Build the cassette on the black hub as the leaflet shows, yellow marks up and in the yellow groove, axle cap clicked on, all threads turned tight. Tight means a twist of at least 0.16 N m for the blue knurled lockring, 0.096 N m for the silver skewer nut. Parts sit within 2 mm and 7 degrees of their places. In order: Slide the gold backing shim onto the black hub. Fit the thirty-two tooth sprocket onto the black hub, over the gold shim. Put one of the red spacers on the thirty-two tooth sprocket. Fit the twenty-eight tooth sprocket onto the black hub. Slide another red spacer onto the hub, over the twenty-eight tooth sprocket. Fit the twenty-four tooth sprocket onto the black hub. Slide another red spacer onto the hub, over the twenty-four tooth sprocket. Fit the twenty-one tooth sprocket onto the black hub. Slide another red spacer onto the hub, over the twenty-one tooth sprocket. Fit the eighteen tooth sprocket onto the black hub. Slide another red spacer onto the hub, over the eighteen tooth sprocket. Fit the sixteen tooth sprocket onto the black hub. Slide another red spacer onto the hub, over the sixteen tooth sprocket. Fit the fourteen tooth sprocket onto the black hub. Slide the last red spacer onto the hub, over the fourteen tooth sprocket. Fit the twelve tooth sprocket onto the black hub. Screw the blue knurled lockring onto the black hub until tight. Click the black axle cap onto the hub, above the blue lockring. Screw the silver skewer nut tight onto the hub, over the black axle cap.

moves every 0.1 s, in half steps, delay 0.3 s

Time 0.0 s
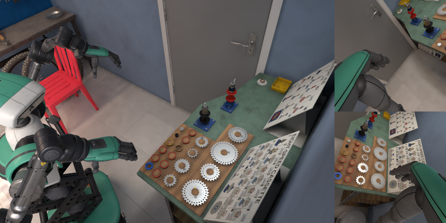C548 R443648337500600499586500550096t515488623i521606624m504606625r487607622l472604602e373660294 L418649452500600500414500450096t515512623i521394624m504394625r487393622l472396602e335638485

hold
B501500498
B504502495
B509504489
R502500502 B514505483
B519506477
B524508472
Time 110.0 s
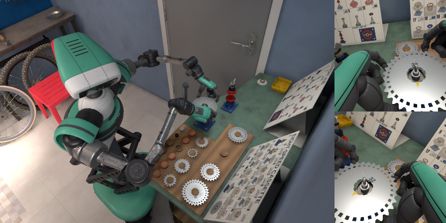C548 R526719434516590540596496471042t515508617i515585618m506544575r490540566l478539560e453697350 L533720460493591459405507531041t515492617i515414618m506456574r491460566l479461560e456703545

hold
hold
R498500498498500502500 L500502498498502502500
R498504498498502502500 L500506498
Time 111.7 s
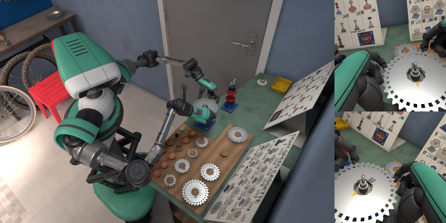C548 R526721434520590538595492469042t515508617i515585618m506544575r490540566l478539560e452698350 L534721459496590457406511533041t515492617i515414618m506456574r491460566l479461560e455703546

R498506502 L500504500
R500506500 L500504500
hold
L500502498
hold
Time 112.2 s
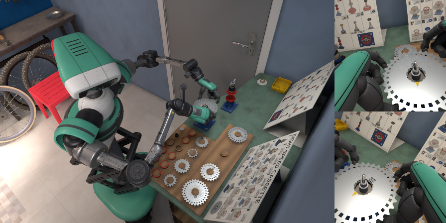C548 R526721434523590537594490467042t515508617i515585618m506544575r490540566l478539560e452698350 L534722459497590457407513534041t515492617i515414618m506456574r491460566l479461560e454704546

hold
R500510500 L498510502e497494504
R500522500 L498522500
R498528500 L500526500
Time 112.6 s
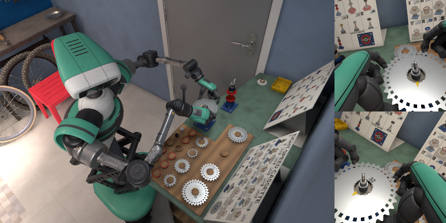C548 R526722434523590537594490467042t515508617i515585618m506544575r490540566l478539560e452699350 L535722459497590457407513534041t515492617i515414618m506456574r491460566l479461560e454704546

R498526500 L500528500500502500500
R500526502 L500526500
R498522500e496504497 L498522502
R490512496 L494512509
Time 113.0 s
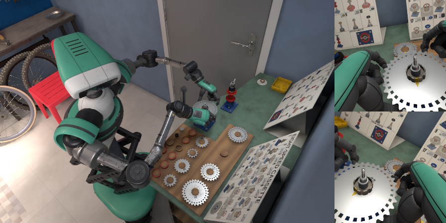C548 R526726434523590537594490467042t515508617i515585618m506544575r490540566l478539560e452700350 L534726459497590457407513534041t515492617i515414618m506456574r491460566l479461560e454704547

R482504489 L491504519
R481500483 L493498527
R485496481 L499494528
R492476487 L501476518
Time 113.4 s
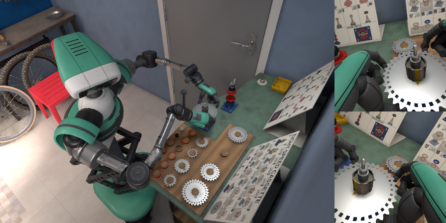C548 R526730434523590537594490467042t515508617i515585618m506544575r490540566l478539560e451701349 L534731460496590457407513535041t515492617i515414618m506456574r491460566l479461560e452704547

R497454495 L501454506
R500432500 L500432500
R500422502e512460504 L500424500
R500432500 L500432500
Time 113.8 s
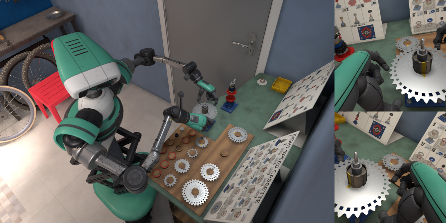C548 R523730430523590537594490467042t515508617i515585618m506544575r490540566l478539560e449702346 L533730464497590457407513535041t515492617i515414618m506456574r491460566l479461560e449702550

R498450500 L500450500
R500474500 L500474500
hold
hold
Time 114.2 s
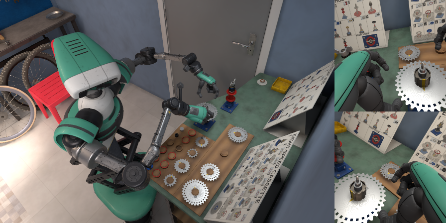C548 R523714430523590537594489467042t515508617i515585618m506544575r490540566l478539560e451695346 L534715465497590457407513535041t515492617i515414618m506456574r491460566l479461560e452700549

hold
Ri500501501
Rt501496504i502506504m499501511
Rt502489506i504513506m499514534
Rt501484506i507516505m499536546
Rt496485502i506512502m501557537
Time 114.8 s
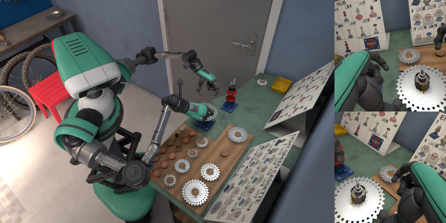C548 R523711430523590537594490467042t515508617i515586618m506544575r490540566l478539560e451693347 L534712465497590457407513535041t515492617i515414618m506456574r491460566l479461560e453699548

Rt501492500i505505500m501544517
Rt500496500i503502500m501526502
Rt501498500m501512499
Ri500501500
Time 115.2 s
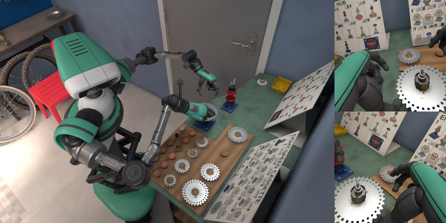C548 R523711430523590537594490467083t515492624i521604625m505577623r490540566l478539560e451693347 L534712465497590457407513535041t515492617i515414618m506456574r491460566l479461560e453699548

Rm500504500
R493498495500496500500t500507501i500491501m500491500 L498496500
R484494485498488498500t500511501i500488501m500488500 L500490500
R472494471494478497500t500514501i500488500m500488500 L500486500502502502500
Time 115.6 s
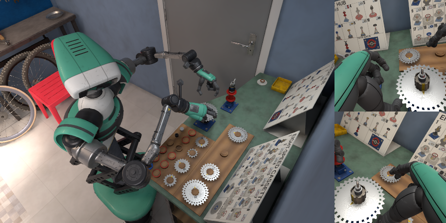C548 R523711430523590537594490467096t515488623i524606624m507605625r490540566l478539560e451693347 L534712465497590457407513535041t515492617i515414618m506456574r491460566l479461560e453699548

R460496459492470497500t500513500i500489500m500488500 L500486500
R450498449492464497500t500512500i500488500m500488500 L498486500
R444498446490462496500t500504500i500497500m500498500 L500486502
R444498446490462496500t500515500i500493500m500494500r500500499l501500498e433494430 L500484502502502502500
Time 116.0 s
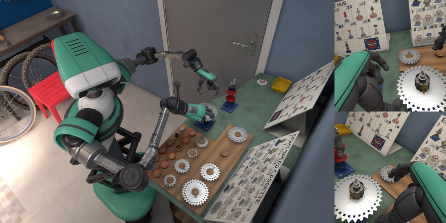C548 R520710427521591537596488475081t515499624i524594625m506595625r490540566l478539560e449694342 L534710465496590457407513535041t515492617i515414618m506456574r491460566l479461560e453699548

R446500446490462496500t500504500i500497500r500500501l501500500e430490435 L499484504
R446500446490462496500t500510500i500494500m500493500r500500499l500500499 L499482506502504502500
R446498446490460496500t500497500i500499500m500499500r500500501l500500501 L498480510
R446498446490460496500m500499500 L500478512500504502500
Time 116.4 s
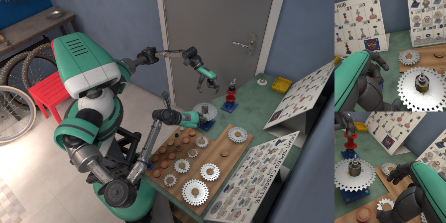C548 R508710417514592535599484501061t515510624i524585625m506587625r490540565l478539560e436694328 L534707465494590458407511536041t515492617i515414618m506456574r491460566l479461560e455699547

R446498446490462496500i500501500m500501500 L500478514501504504500
R444500446490462496500 L500478512501504504500
R446498446492462497500 L500476512501504504500
R446498446492460497500 L500478514502504502500
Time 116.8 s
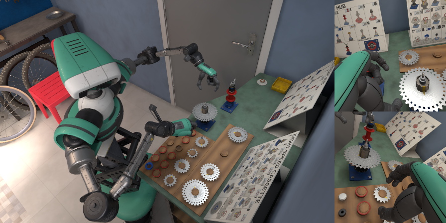C548 R497710406508594532594482529052t515514625i524580625m506581625r490540566l479539560e421693317 L534703467492591458408510538041t515492617i515414618m506456574r491460566l479461560e456698547

R446498446490460496500 L500480514502504502500
R448500449490462496500 L499480516502504502500
R453502454490462496500 L499482516501504504500
R458506459490462498500 L501484518
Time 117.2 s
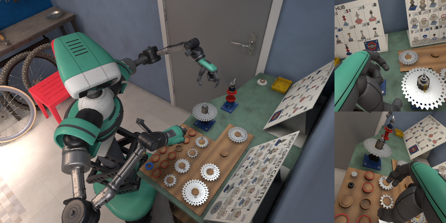C548 R485710395503596527582482555054t515512625i524581625m506582625r490540566l479539560e406691311 L533699470488591459409507541041t515492617i515414618m506456574r491460566l479461560e457697546

R465508466490460498500 L499484516502502502500
R470512471490460496500 L499484518502502502500
R474514475490460496500 L499484516502504502500
R472524473490462496500 L500484514502504502500
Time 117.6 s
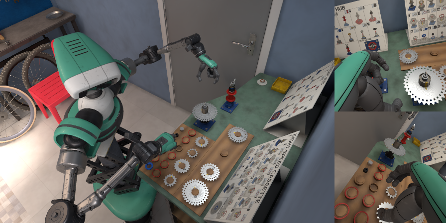C548 R475711385500598521563484576054t515512625i524581625m506582625r490540566l479539560e395689309 L533695473486591460410505543041t515492617i515414618m506456574r491460566l479461560e458695545

R465538468490462496500 L500486512
R463554465490462496500 L500490510500502502500
R468562472490462496500 L501492508
R479568482488464496500 L499492506502502502500
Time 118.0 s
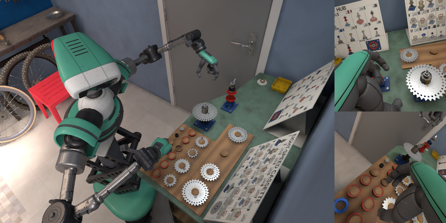C548 R469714379499599514539488591054t515512625i524581625m506582625r490540566l479539560e393689309 L533692476483591462411503545041t515492617i515414618m506456574r491460566l479461560e459694545

R488568490488464496500 L499492508
R495558495492470497500 L501492508
R498544498494478497500e520510503 L501494508
R498526500496486499500e516506503 L499494506500502502500
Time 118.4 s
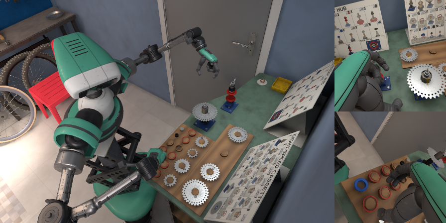C548 R462726373499600506513494599054t515512625i524581625m506582625r490540566l479539560e390690309 L533690478482591462411502546041t515492617i515414618m506456574r491460566l479461560e460694544

Re508500501
R500502502 L500498500500500500500
hold
hold
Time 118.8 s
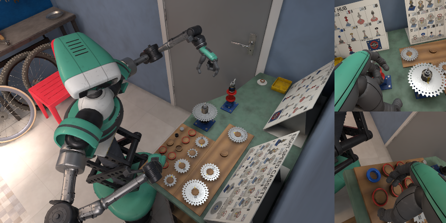C548 R462736372500600502497498600054t515512625i524581625m506582625r490540566l479539560e393692309 L533689480481591463412501547041t515492617i515414618m506456574r491460566l479461560e460693544

R498512500500500498500
R498524500
R498528502
R500522500
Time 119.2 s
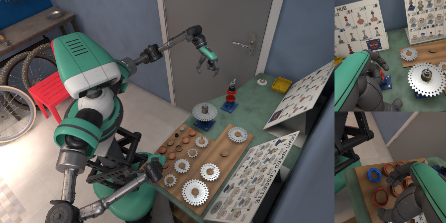C548 R462737373500600502496498600054t515512625i524581625m506582625r490540566l479539560e394692309 L533689480481591463412501547041t515492617i515414618m506456574r491460566l479461560e460693544

R500518500
R500514500
hold
hold
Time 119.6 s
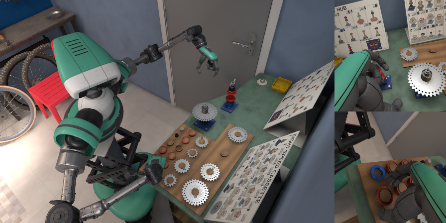C548 R462741373500600502495498600054t515512625i524581625m506582625r490540566l479539560e393693310 L533689480481591463412501547041t515492617i515414618m506456574r491460566l479461560e460693544

hold
R500500500t500506500i500494500m500494500
Rt500511500i500489500m500489500
R498502500t500502500i500499500m500498500
Rt500506499i500498499m500498499r500500499l500500499
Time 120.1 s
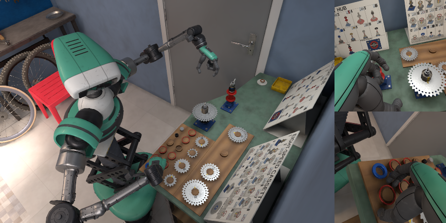C548 R462743373500600502495498600054t515512625i524581625m506582625r490540566l479539560e393693310 L533689480481591463412501547041t515492617i515414618m506456574r491460566l479461560e460693544

Rt501510498i500496499m500496499r500500497l500500497
Rt501513498i499493499m500493499l501500497
Rr500500497
Ri499494500m500495499r500500497l501501497
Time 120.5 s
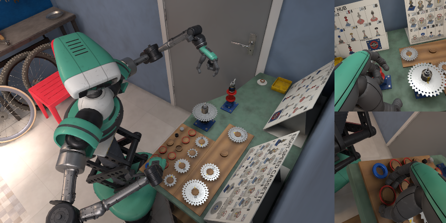C548 R462744373500600502495498600042t515519624i524576625m506576625r490540566l479539560e393693310 L533689480481591463412501547041t515492617i515414618m506456574r491460566l479461560e460693544

R500498502t500509499m500495499
R500490502t500509498i500494499r500500497
R500480500t500510498m500494499r500500497l500500498
R500464500500502500500i500494499l500500498
